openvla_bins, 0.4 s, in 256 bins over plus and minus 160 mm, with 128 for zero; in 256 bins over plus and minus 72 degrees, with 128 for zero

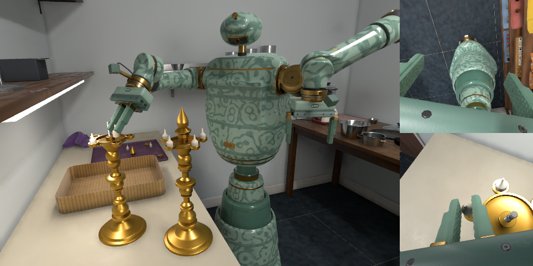R -225 -15 658, -35 86 -37, -85 -12 51, 16. L 330 19 746, 3 96 29, -99 0 12, 110. Base. Camera 523, -3 -96 -28

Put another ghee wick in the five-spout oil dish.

128 131 128 128 128 128 31 128 128 128 128 128 128 255 128 128 128
